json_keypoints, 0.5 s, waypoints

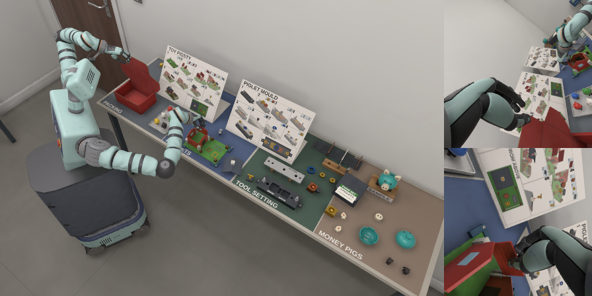R 641 -178 79, 27 -32 -91, 85 52 7, 0, tips 12 34 104, 18 46 105, 3 45 105. L 400 200 332, 41 -6 -91, -80 46 -39, 13, tips 13 -27 105, 18 -52 105, 3 -52 106. Base. Camera 186 -1238 1420, 29 53 -80, 89 -46 2
{"right": {"points": [608.5, -139.4, 188.2, 632.6, -183.1, 78.6, 649.6, -172.6, 80.0], "thumb": [12.4, 34.2, 104.4], "index": [18.2, 45.6, 105.0], "middle": [3.0, 45.3, 105.1]}, "left": {"points": [350.1, 207.0, 441.1, 386.6, 208.0, 325.6, 413.0, 192.7, 338.6], "thumb": [12.5, -26.6, 104.5], "index": [17.6, -52.3, 105.1], "middle": [3.1, -52.4, 105.5]}, "base": [0.0, 0.0, 0.000]}

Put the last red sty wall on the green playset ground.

{"right": {"points": [608.4, -139.7, 182.8, 632.3, -183.6, 73.2, 649.7, -172.9, 74.6], "thumb": [12.7, 51.2, 97.4], "index": [16.9, 35.5, 100.6], "middle": [3.6, 38.4, 101.4]}, "left": {"points": [350.4, 207.0, 441.0, 387.0, 208.1, 325.6, 413.2, 192.9, 338.4], "thumb": [12.5, -26.7, 104.5], "middle": [3.1, -52.9, 105.6]}}
